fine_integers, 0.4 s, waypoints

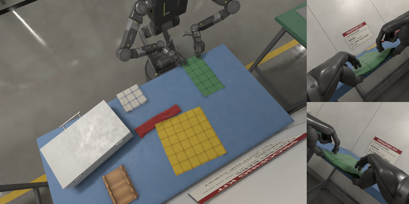R 382 -75 857, 64 31 -70, 68 21 71, 30, tips 15 25 124, 23 70 126, 6 69 125, -10 40 66, -21 39 59. L 384 58 858, 64 -32 -70, -67 22 -71, 26, tips 15 -26 124, 24 -66 125, 6 -68 125, -10 -40 66, -21 -39 59. Base. Camera 1008 -604 2019, -36 13 -92, 48 87 -6
38161,-7487,85747,14949,21275,9467,2969,1508,2464,12402,2348,7002,12569,623,6863,12482,-992,4022,6629,-2126,3850,5944,38370,5815,85828,-14771,21356,-9556,2587,1549,-2611,12371,2361,-6605,12506,646,-6791,12451,-984,-4016,6625,-2085,-3874,5929,0,0,0

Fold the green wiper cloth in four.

37852,-7580,86131,14948,21273,9474,1810,1504,2930,12430,2348,6376,12537,623,6296,12539,-996,4020,6548,-2124,3956,5945,38080,5894,86132,-14772,21362,-9560,1727,1500,-3057,12423,2360,-6287,12559,647,-6301,12517,-984,-4017,6596,-2113,-3919,5897,-7,-1,3
